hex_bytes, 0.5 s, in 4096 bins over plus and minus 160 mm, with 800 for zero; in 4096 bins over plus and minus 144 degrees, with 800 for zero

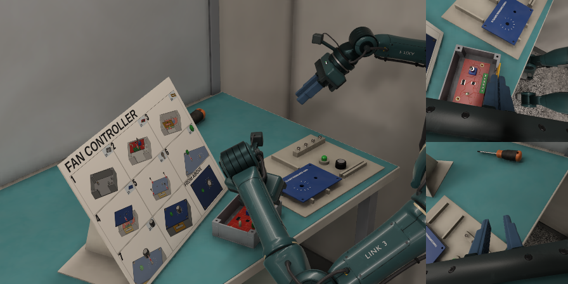R 214 812 1663, -71 71 0, 0 1 100, 24. L 97 853 1245, 30 80 53, 87 0 -50, 1. Base. Camera 1783, -1 49 87, 100 2 0

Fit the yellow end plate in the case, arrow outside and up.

800800800800800800C8D7EA7EF8277FD7FB7FEFF9800800800
